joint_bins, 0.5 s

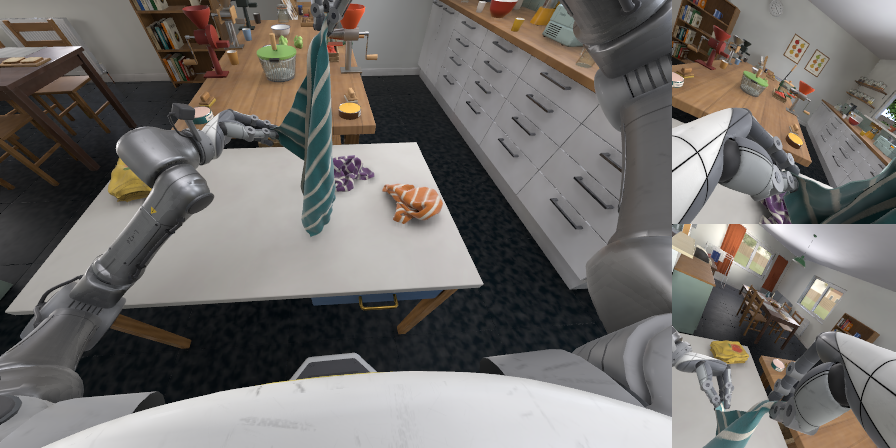R joints 86 56 -40 116 87 -67 35, 599 -28 1323, 13 30 -95, 61 73 31, 0, tips 17 40 134, 25 53 135, 7 56 137, -11 51 132. L joints 30 41 -24 134 30 -60 104, 620 103 1125, 26 -89 -38, -96 -27 -4, 0, tips 17 -44 136, 26 -56 136, 6 -54 136, -12 -51 131. Torso joints 722. Base. Camera 130 -6 1412, 60 -5 -80, -9 -100 0

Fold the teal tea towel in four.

133 127 119 136 108 119 162 0 128 128 128 128 128 128 128 128 128 128 128 128 155 179 137 126 199 122 93 0 128 128 128 128 128 128 128 128 128 128 128 128 128 128 128 128
